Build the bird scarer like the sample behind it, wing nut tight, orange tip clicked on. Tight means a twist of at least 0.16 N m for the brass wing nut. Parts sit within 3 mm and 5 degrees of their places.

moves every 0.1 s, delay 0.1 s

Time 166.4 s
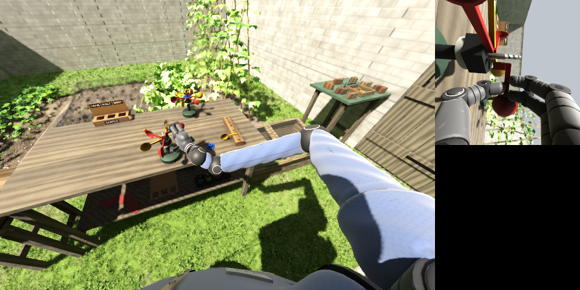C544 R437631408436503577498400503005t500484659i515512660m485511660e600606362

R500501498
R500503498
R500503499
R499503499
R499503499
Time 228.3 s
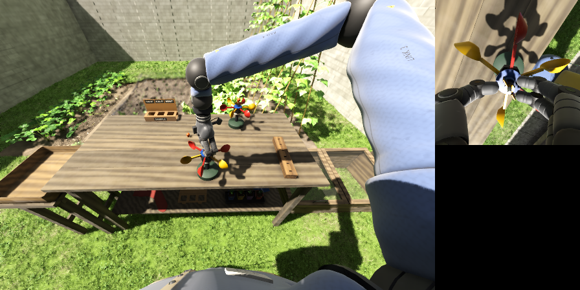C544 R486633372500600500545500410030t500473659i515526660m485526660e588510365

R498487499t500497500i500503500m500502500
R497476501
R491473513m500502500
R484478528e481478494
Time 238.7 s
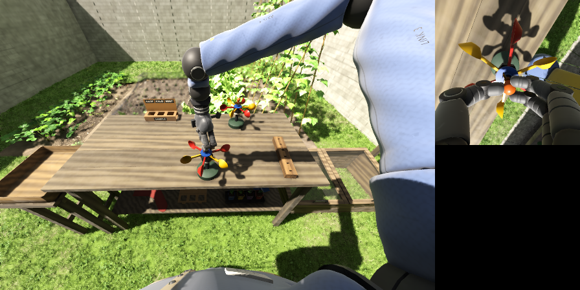C544 R486626372503600493544493411008t500484656i515514659m485514659e584500361

R499497498
Rt500514491
Rt500512493i500489494m500488494
Rt500510494i500491495m500490495
Rt500503498i500497498m500496498
Rt500499500i500501500m500501500
Rt500498500i500502500m500502500
Rt500498500i500503500m500503500
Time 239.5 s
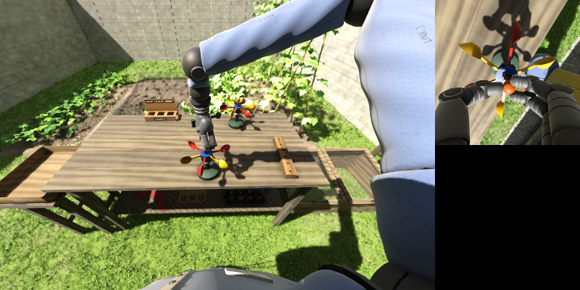C544 R486626372503600493544493411011t500481658i515515660m485515660e584499361

R499499499t500497500i500504500m500504500
Rt500493501i500508500m500508500
Rt500495501i500509500m500508500
Ri500505500m500504500
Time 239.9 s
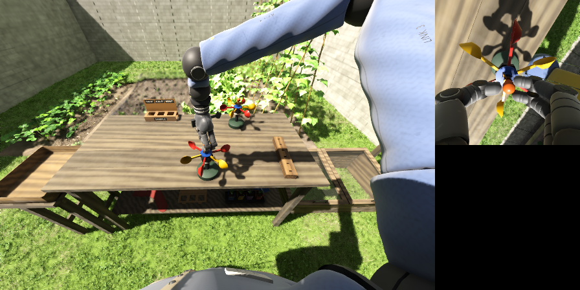C544 R486626372503600493544493411022t500476658i515521660m485521660e584499361

Ri500501500
hold
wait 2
R499479499
R499458499
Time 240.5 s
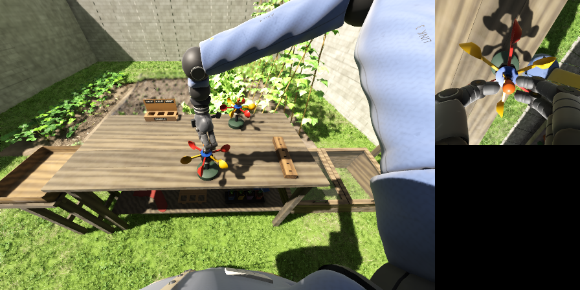C544 R486625372503600493544492411027t500475659i515524660m485524660e584499361

R499444498502500501500e509469481
R499442497503500501500e511467478
R499446498504500502500e511472479
R499457499504500502500
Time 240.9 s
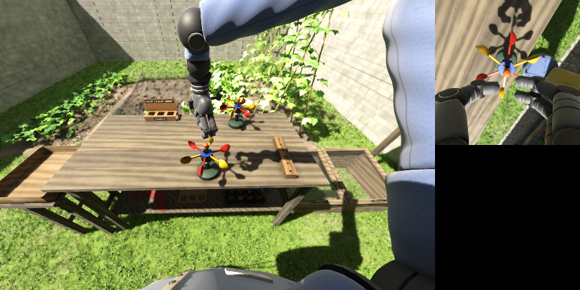C544 R486602372501600497544497411027t500475659i515524660m485524660e588486353

R499475499
hold
hold
hold
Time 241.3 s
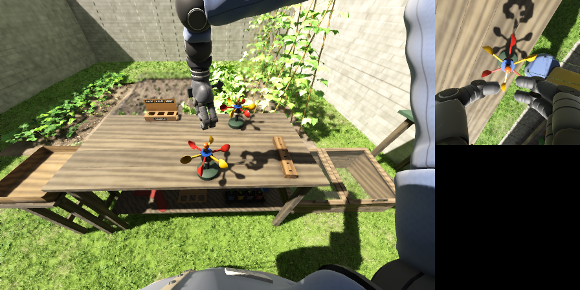C544 R486593372500600500545500410027t500475659i515524660m485524660e590480348

hold
hold
hold
hold
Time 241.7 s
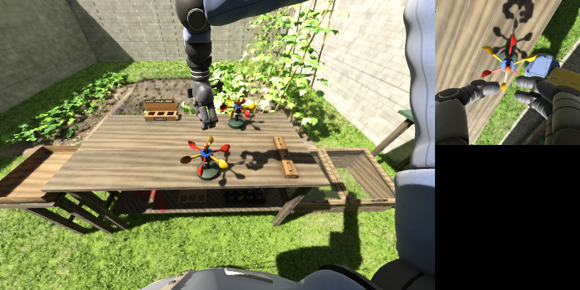C544 R486593372500600499545500410027t500475659i515524660m485524660e590480348

hold
hold
hold
hold
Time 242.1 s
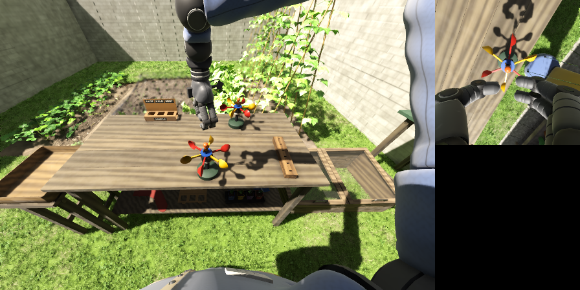C544 R486593372500600499545500410027t500475659i515524660m485524660e590480348

hold
hold
hold
hold
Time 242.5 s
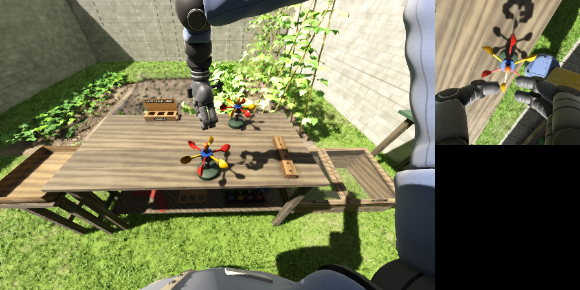C544 R486593372500600499545500410027t500475659i515524660m485524660e590480348

done
